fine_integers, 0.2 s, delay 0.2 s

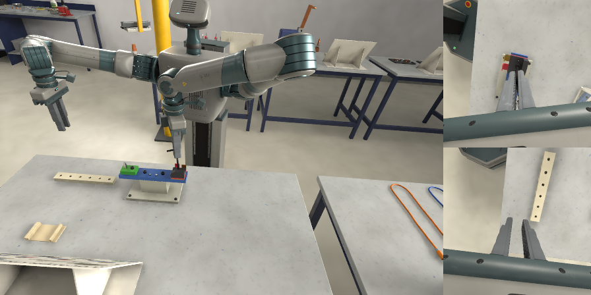R 451 -382 208, 0 0 -100, 97 26 0, 21. L 438 94 200, 0 0 -100, 80 60 0, 5. Base. Camera 1036 412 724, -78 -20 -59, -30 95 6
45055,-38191,20786,-19141,-24905,-23,2051,43755,9380,20025,-14103,-28038,-35,538,0,0,0

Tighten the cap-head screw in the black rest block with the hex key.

45059,-38190,20763,-19139,-24905,-29,2051,43878,9500,20036,1332,-31404,-38,0,2,-12,-4
